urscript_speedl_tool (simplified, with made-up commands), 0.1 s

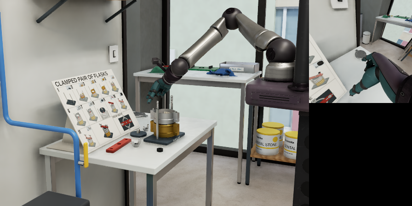R -28 356 1809, -56 82 -3, -6 -1 100, 71, tips 15 -12 123, 15 104 124, 6 44 74, -10 40 66, -22 39 60. Camera 482, 0 20 98, 100 0 0

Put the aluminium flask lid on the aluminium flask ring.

speedl(in_tool([-0.008, 0.204, 0.103, 0.02, 0.03, 0.00]), a=5)
rq_move(66)
set_thumb([0.000, 0.000, 0.000])
set_index([0.000, 0.000, 0.000])
set_middle([0.000, 0.000, 0.000])
set_ring([0.000, 0.000, 0.000])
set_little([0.000, 0.000, 0.000])
